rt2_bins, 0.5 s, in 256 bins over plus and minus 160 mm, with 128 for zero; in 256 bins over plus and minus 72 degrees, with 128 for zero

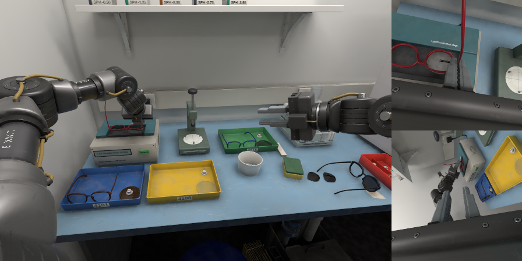R 638 235 313, -3 96 -29, -1 -29 -96, 23. L 589 730 161, 48 50 -72, 69 -72 -5, 2. Camera 120 57 567, 67 54 -50, 63 -78 0

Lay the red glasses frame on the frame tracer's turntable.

0 128 128 128 128 128 128 202 128 128 116 128 128 128 254
